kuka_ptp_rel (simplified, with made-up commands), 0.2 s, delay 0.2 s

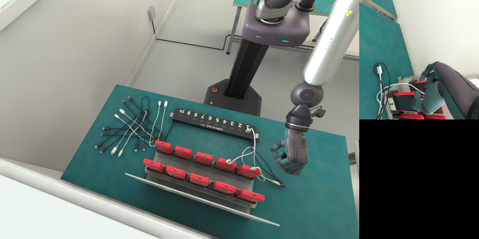R joints -26 51 -23 85 -47 -9 30, 729 94 174, 34 -32 -88, 84 52 14, 13, tips 17 27 106, 17 67 108, 7 43 74, -10 40 66, -22 39 60. Torso joints 746. Base. Camera 931 -154 754, -42 -18 -89, -29 95 -6

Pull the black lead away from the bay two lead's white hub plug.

PTP_REL {A1 0.64, A2 1.92, A3 2.41, A4 -2.74, A5 3.65, A6 3.43, A7 3.48}
GRIP(13.7)
